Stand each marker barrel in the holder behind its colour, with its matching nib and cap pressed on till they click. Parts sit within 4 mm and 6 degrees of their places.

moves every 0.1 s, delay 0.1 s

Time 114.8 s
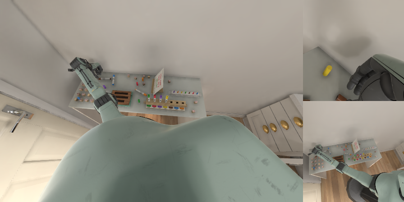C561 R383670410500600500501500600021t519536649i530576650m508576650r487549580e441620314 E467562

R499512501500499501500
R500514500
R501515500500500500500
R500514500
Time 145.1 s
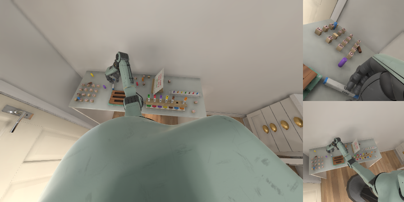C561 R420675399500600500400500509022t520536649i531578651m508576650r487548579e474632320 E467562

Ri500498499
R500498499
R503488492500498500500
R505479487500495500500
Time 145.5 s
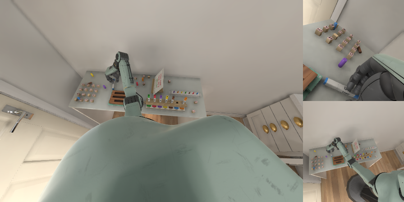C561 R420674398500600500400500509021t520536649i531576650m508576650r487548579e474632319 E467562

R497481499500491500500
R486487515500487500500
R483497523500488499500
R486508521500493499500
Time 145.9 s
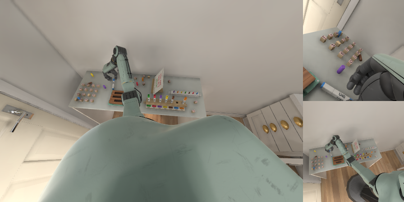C561 R417667400500600500400500494021t520536649i531576650m508576650r487548579e472627324 E467562

R492509513500497500500
R497503504
hold
hold
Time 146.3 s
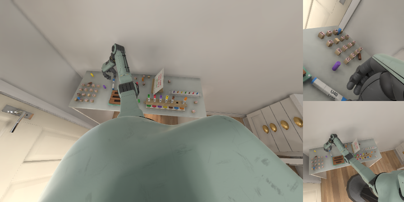C561 R414670405500600500401500489021t520536649i531576650m508576650r487548579e469616331 E467562

R500506501
R500512501501500501500
R500515500
R500515500
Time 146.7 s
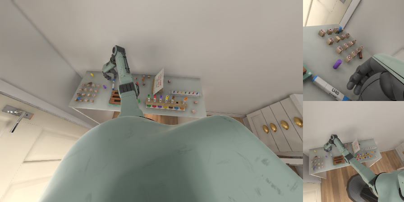C561 R414673405500600500401500489021t520536649i531576650m508576650r487548579e469617331 E467562

R500514500
R500512500
R500509500
R500506500
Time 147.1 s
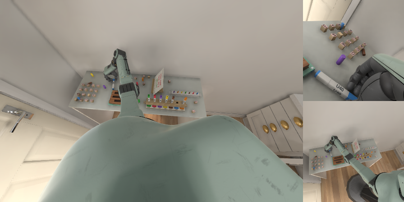C561 R414679405499600500401499489021t520536649i531576650m508576650r487548579e469617331 E467562

R500503500
hold
Rt499500500
Rt499502500i500499500m500498500
Rt499505500i500496500m500495500
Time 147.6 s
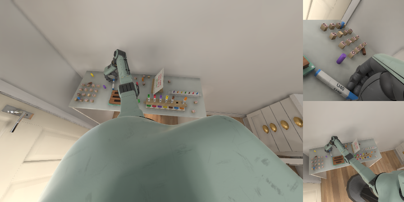C561 R414679405500600501401500489021t520536649i531576650m508576650r487548579e469617331 E467562

Rt499506500m500495500
Rt499506500i500496500m500495500
Rt500507499i500496500m500495500
Rt500505499i500496500m500494500
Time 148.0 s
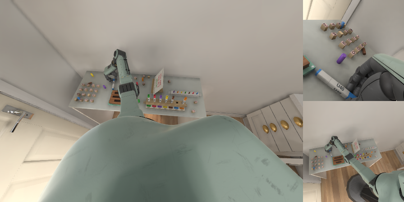C561 R414679405500600501401500489013t520539650i531571650m508570650r487548579e469617331 E467562

Ri499500500m500499499
Rt500514496i499496498m500496497r500500499
Rt502524492i498492497m499492495r500500496
Rt503529489i498489496m499488494
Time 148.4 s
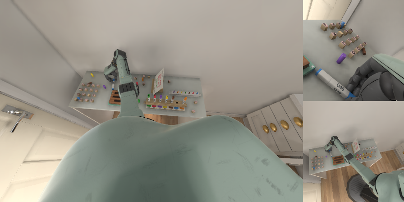C561 R414679405500600501401500489010t520540649i530570650m508569650r487548579e469617331 E467562

Ri498489496r500500496
Rt502526490r500500497
Rr500500497
Rr500501497
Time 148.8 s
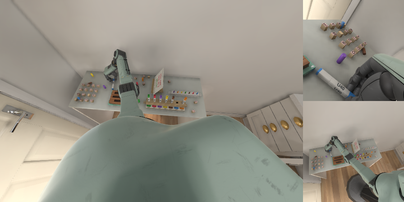C561 R414679405500600501401500489009t520542649i530570650m508569650r487549574e469617331 E467562

hold
R499501499t502525491r500501497
R500489498500500501500t502524492m499489495r500501497
R501475497501500503500t502522492i499490496
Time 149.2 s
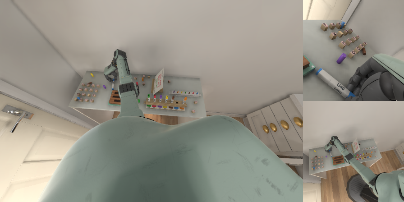C561 R414679405500600501401500489009t520542649i530570650m508569650r487550570e469617331 E467562

R505470493503501504500m499490495r500501498
R508473488504501505500t502521493i499491497r500502499
R509475486504501505500
R510476486503501505500m500490496
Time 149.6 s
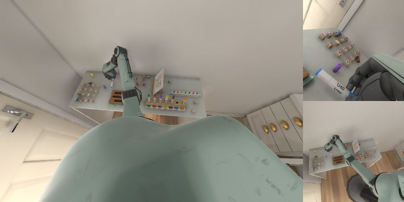C561 R416667402493600506401494490009t520542649i531570650m508569650r487552568e472625326 E467562

R515478482504501505500t501520493
R521480478505501505500
R523481476505501506500
R528481474506501506500
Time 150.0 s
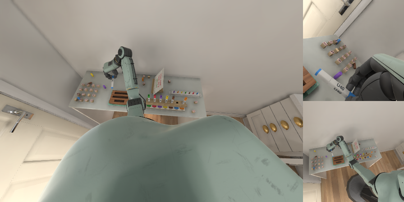C561 R423657393486598514401487491009t520542649i531570650m509569650r487552568e478636317 E467562

R532483472507501506500
R537484470507501506500
R542484467508502505500
R547485465509502505500
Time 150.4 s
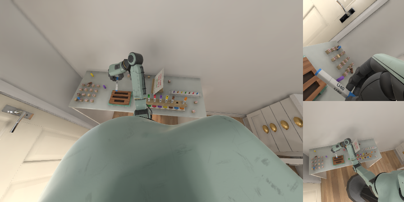C561 R438649381477594526403479491009t520542649i531570650m509569650r487552568e487646305 E467562

R549487466510502505500
R550490467510502504500
R551492468510503503500
R551492469510503503500
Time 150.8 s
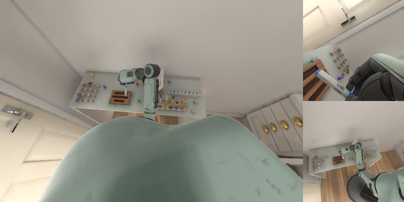C561 R459643367472586542404473491009t520542649i531570650m509569650r487552568e496655288 E467562

R552493470511503503500
R551495472511503502500
R550496474511503501500
R549497476511503500500
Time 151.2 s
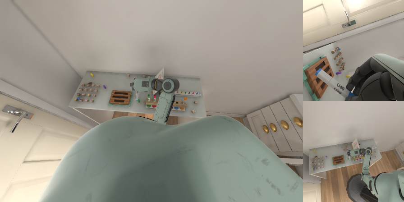C561 R481639355471576558405470491009t520542649i531570650m509569650r487552568e502660273 E467562

R549498477511503500500
R549499479511504500500
R550500480512504499500
R551500480513505498500
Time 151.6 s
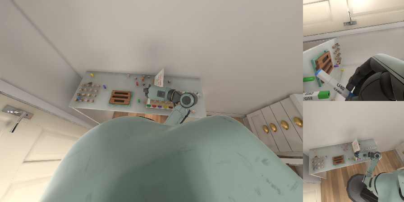C561 R502638345473564572405471490009t520542649i531570650m509569650r487552568e504661262 E467562

R552501482514506498500
R553503483515506497500t502520494m498489495
R553505486517506495500
R551506490518507494500
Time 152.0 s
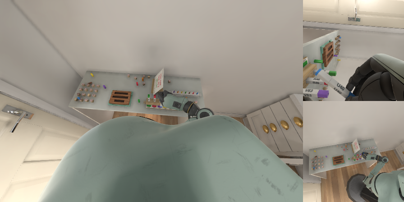C561 R525638338481546587403476492009t520542649i531570650m508569650r487552568e505662257 E467562

R548508495519509493500
R544511500520510492500
R533516506520511490500
R522520511520511489500
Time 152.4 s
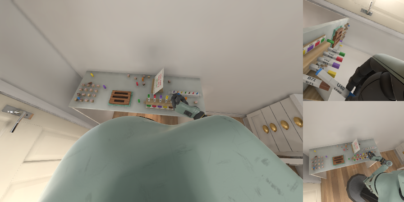C561 R545640337496520598401488499009t520542649i531570650m507569650r487552568e506662254 E467562

R511522510516509490500
R504522506510507493500
R501514503
hold
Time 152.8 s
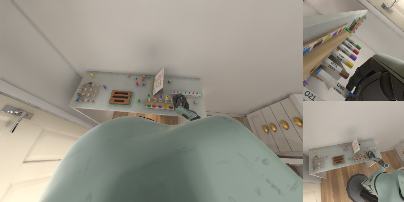C561 R550648341508499600400499508009t520542649i531570650m507569650r487552568e498663251 E467562

R500501500
hold
R500500500500500499500
R500500499500500497500
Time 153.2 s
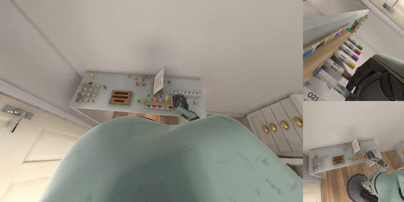C561 R550649341509499600400500509009t520542649i531570650m507569650r487552568e497663251 E467562

R500502499500499495500
hold
R500502500
R500503500
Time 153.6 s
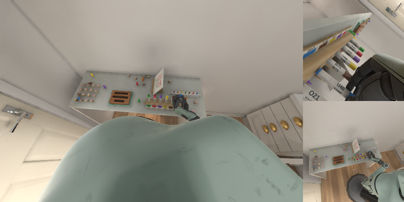C561 R550649340508499600400505508009t520542649i531570650m507569650r487552568e498663251 E467562

R500503500
R500503500
R500504500
R500505500
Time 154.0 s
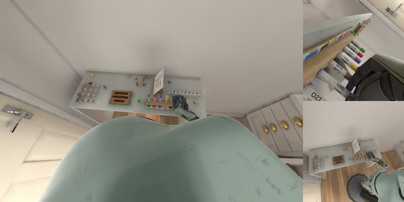C561 R550651340508499600400505508009t520542649i531570650m507569650r487552568e497663251 E467562

R500505500
R500505500
R500506500
R500506500
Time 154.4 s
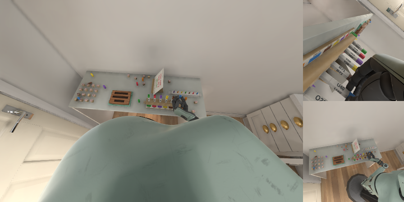C561 R550653340508499600400505508009t520542649i531570650m507569650r487552568e497663251 E467562

R500505500
R500505500
R500506500499500499500
R500506500
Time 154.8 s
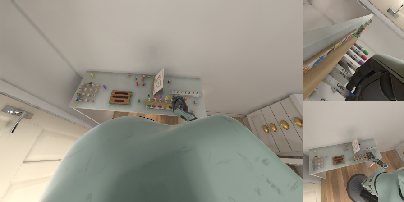C561 R550656340508499600400505508009t520542649i531570650m507569650r487552568e497663251 E467562

R500505500500500500500
R500504499
hold
R500501500
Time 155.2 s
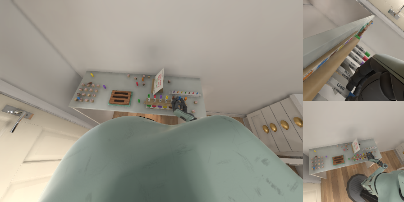C561 R550658340508499600400505508009t520542649i531570650m507569650r487552568e496663251 E467562

hold
hold
Rt501511497i499495499m500494498
Rt500501500i500499500m500499500
Rt500499500i500501500m500501500
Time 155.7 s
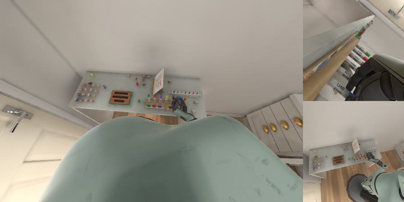C561 R550658340508499600400505508010t520541649i531570650m508569650r487552568e496663251 E467562

hold
Rt500500499i500501499m500501499
Ri500501500m500501500
Rt500496500i500505500m500505500
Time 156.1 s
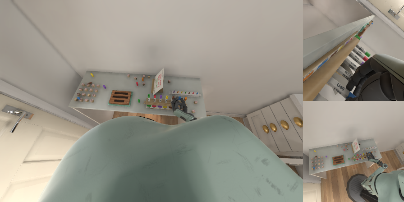C561 R550658340508499600400505508013t520539649i531572650m507571650r487552568e496663251 E467562

Rt500494500i500506500m500505500r500498505
Rt500497500i500504500r500497508
Ri500501500r500497508
Ri500499500r500499506
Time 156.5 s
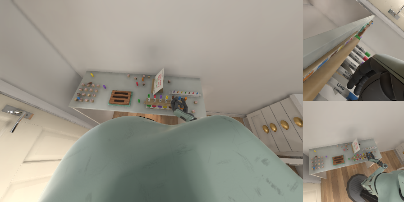C561 R550658340508499600400505508023t520535649i531577650m508576650r487549574e497663251 E467562

Rt500501500m501500500r500499504
R499498498
R499495495
R499490492r500500501
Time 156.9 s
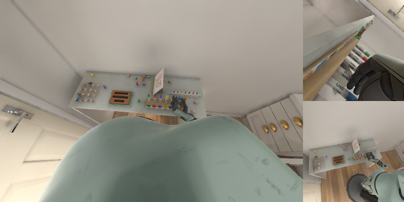C561 R550657340508499600400505508022t520536649i531576650m508576650r487548579e496663250 E467562

R499481489
R499475491
R500472496
R500476499
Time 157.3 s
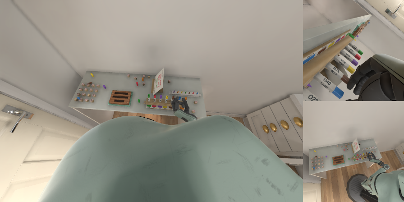C561 R550649336508500600400505508021t520536649i531576650m508576650r487548580e496663250 E467562

R500488500
hold
hold
hold
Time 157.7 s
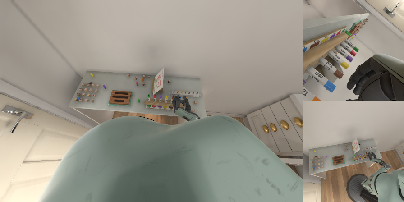C561 R550644336508500600400505508021t520536649i531576650m508576650r487548580e498663251 E467562

R500498500
R500492500e499492500
R500484500e499483500
R500480500e499479500
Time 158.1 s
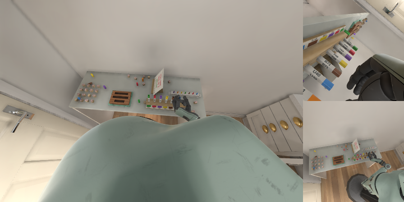C561 R550644336508499600400505508021t520536649i531576650m508576650r487548580e498664251 E467562

R500483500e499481500
R500489500e499487500
hold
hold
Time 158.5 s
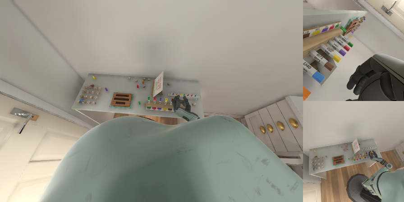C561 R550644336508499600400505508021t520536649i531576650m508576650r487548580e497663251 E467562

hold
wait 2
Rt499496501i499506502m499497498
Rt499482503i497521504m498484485
Rt500469502i494536502m498478464
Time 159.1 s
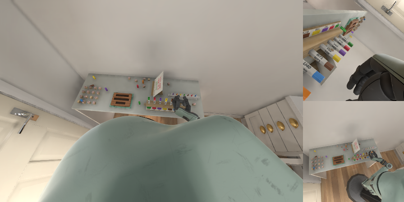C561 R550644336508499600400505508023t520535649i531578650m508575649r487548580e497663251 E467562

Rt501460497i492536497m500481454
Rt501469495i492526494m501495464
Rt500482496m501499481
Rm501499493
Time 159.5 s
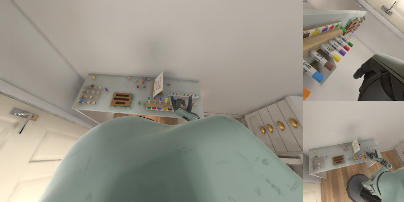C561 R550644336508499600400505508073t520494649i522620650m507551600r487548580e497663251 E467562

Ri499501500m500500494
Rm500501496
hold
Rt500503501
